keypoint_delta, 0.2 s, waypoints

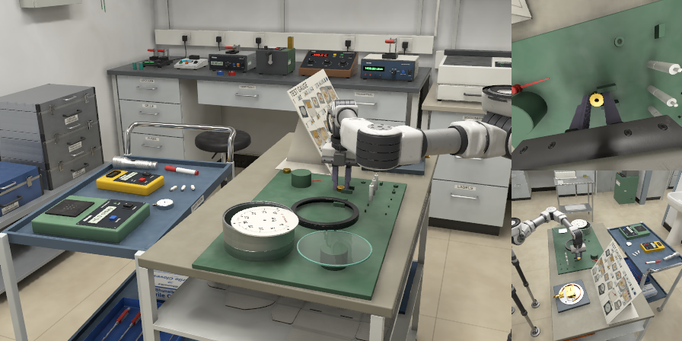R 238 606 1501, 0 100 0, 94 0 -35, 22. Base. Camera 632, -1 35 94, 100 2 0

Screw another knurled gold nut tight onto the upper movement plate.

R500499500521500492479500508 B500500500
